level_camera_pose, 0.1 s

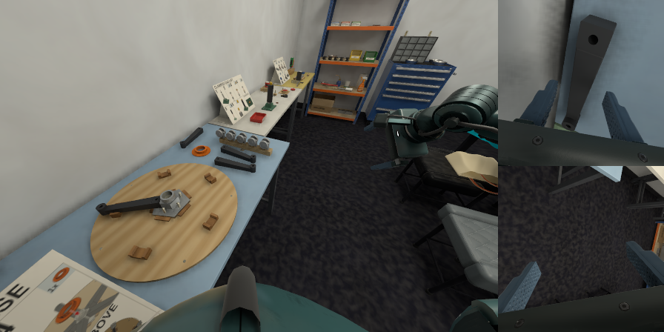R 366 271 411, -2 78 62, -3 -62 78, 110. L -796 510 119, -35 91 -20, 88 25 -41, 58. Base. Camera 580, 0 64 77, 100 0 0
R592568353498578562497438578110 L301627280465591480588525459058 B500500500

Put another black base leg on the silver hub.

L300627279464591479588526460058
